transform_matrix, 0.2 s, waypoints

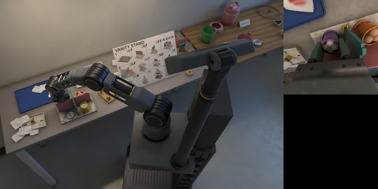R 617 -188 66, 1 -14 -99, -90 -43 5, 45. Base. Camera 105 562 1219, 3 -59 -81, -100 -8 1
matrix: 0.430 -0.903 0.010 0.617 -0.894 -0.427 -0.140 -0.188 0.131 0.052 -0.990 0.066; gripper: 0.045
base: 0.000 0.000 0.000

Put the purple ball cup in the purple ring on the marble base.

matrix: 0.430 -0.903 0.010 0.617 -0.893 -0.427 -0.140 -0.188 0.131 0.051 -0.990 0.065; gripper: 0.039
